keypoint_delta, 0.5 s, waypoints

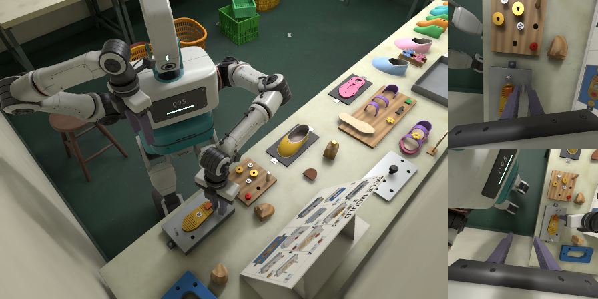R -258 645 590, 0 100 0, 70 0 -72, 57. L -48 892 478, 0 100 0, 84 0 -54, 21. Base. Camera 954, -3 77 63, 100 4 0

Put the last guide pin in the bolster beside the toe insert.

L543453535506499502493499496 B500500500
